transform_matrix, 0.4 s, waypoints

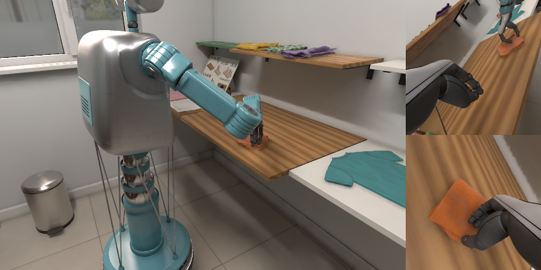R 498 -236 800, -14 -11 -98, 91 37 -17, 30, tips 15 25 125, 21 70 126, 4 69 125. L 431 159 924, 20 -17 -97, -74 62 -26, 0, tips 13 -48 120, 25 -48 124, 3 -50 126. Base. Camera -304 -981 1328, 51 75 -41, 82 -57 -2
right matrix: -0.384 0.913 -0.135 0.498 0.922 0.371 -0.111 -0.236 -0.051 -0.167 -0.985 0.800; gripper: 0.030; thumb: 0.015 0.025 0.125; index: 0.021 0.070 0.126; middle: 0.004 0.069 0.125
left matrix: -0.646 -0.737 0.199 0.431 -0.764 0.623 -0.168 0.159 0.000 -0.261 -0.965 0.924; gripper: 0.000; thumb: 0.013 -0.048 0.120; index: 0.025 -0.048 0.124; middle: 0.003 -0.050 0.126
base: 0.000 0.000 0.000

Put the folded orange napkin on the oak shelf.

right matrix: -0.238 0.959 -0.153 0.474 0.970 0.226 -0.095 -0.233 -0.057 -0.171 -0.984 0.798; gripper: 0.029; index: 0.021 0.069 0.126
left thumb: 0.009 -0.044 0.121; index: 0.024 -0.048 0.124
